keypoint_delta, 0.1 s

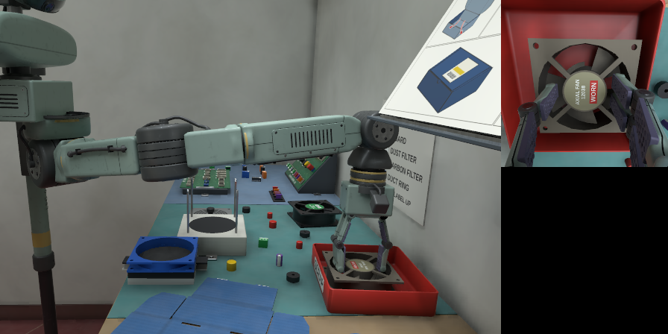R 216 316 676, -2 100 -8, -100 -2 0, 67. Base. Camera 366, 1 21 98, 100 -3 0

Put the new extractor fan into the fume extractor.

R500486499501501507501501506 B500500500
